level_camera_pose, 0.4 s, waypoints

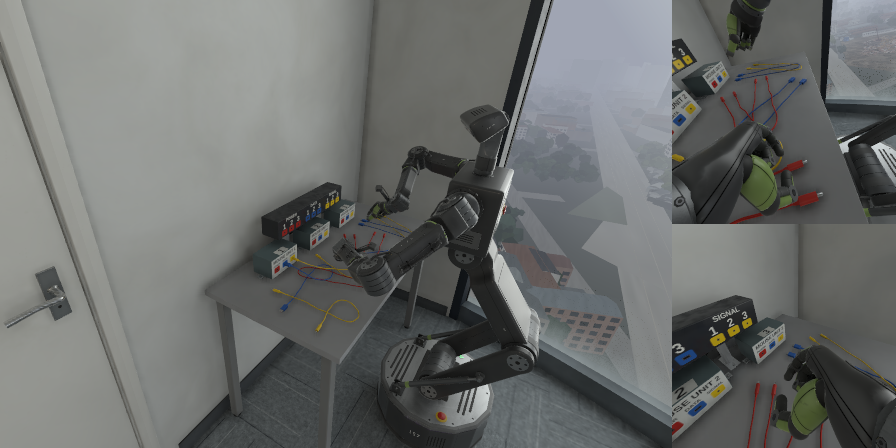R 180 710 1450, -63 77 12, 18 0 98, 12, tips 17 28 107, 18 66 108, 6 44 74, -10 40 66, -22 39 60. L 171 821 1147, 40 91 -8, -20 0 -98, 11, tips 17 -28 106, 18 -66 108, 6 -43 74, -10 -40 66, -22 -39 60. Base. Camera 1609, 2 46 89, 100 -5 0
R545677613437577512518500598012t500500500i500500500m500500500r500500500l500500500 L543705537540591492480500402011t500500500i500500500m500500500r500500500l500500500 B500500500

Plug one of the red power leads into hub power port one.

R545678613437577512518500598012 L545710537540591491478500402009t500500501i499500500r500499499l501500499
